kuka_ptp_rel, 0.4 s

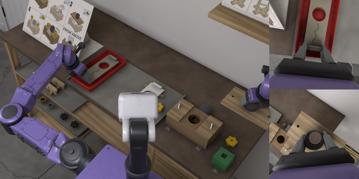R joints 112 29 78 71 85 81 -23, 664 -105 165, 35 30 -89, 65 -76 0, 58. L joints 111 99 77 92 68 86 -38, 475 592 53, 43 -5 -90, -11 -99 1, 47. Torso joints 597. Base. Camera -339 -262 1199, 56 39 -73, 58 -81 1

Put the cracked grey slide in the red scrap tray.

R: GRIP(47.7)
L: PTP_REL {A1 -0.11, A2 -0.02, A3 -0.52, A4 -0.07, A5 0.32, A6 -0.78, A7 0.20}
L: GRIP(37.2)
